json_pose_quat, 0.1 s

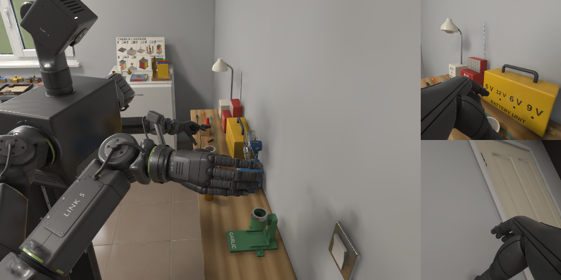R 541 -181 501, 80 54 -24, 60 -71 38, 81, tips 13 -10 103, 18 89 104, 3 90 105, -11 90 102, -24 88 86. L 256 527 126, 77 4 -64, -13 -97 -21, 60, tips 13 11 103, 13 -88 104, 5 -37 63, -8 -34 56, -18 -33 50. Base. Camera 597 -603 791, -22 84 -50, 97 26 1
{"right": {"position": [0.541, -0.181, 0.501], "rotation": [0.060, -0.693, -0.377, -0.612], "gripper": 0.081, "thumb": [0.013, -0.010, 0.103], "index": [0.018, 0.089, 0.104], "middle": [0.003, 0.090, 0.105], "ring": [-0.011, 0.090, 0.102], "little": [-0.024, 0.088, 0.086]}, "left": {"position": [0.256, 0.527, 0.126], "rotation": [0.068, -0.899, 0.102, -0.420], "gripper": 0.060, "thumb": [0.013, 0.011, 0.103], "index": [0.013, -0.088, 0.104], "middle": [0.005, -0.037, 0.063], "ring": [-0.008, -0.034, 0.056], "little": [-0.018, -0.033, 0.050]}, "base": [0.000, 0.000, 0.000]}

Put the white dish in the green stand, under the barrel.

{"right": {"position": [0.540, -0.182, 0.501]}, "left": {"position": [0.251, 0.534, 0.116], "rotation": [0.060, -0.902, 0.088, -0.419], "gripper": 0.052, "thumb": [0.013, 0.006, 0.104], "index": [0.013, -0.083, 0.105], "middle": [0.005, -0.036, 0.063], "ring": [-0.008, -0.034, 0.055], "little": [-0.017, -0.033, 0.051]}}
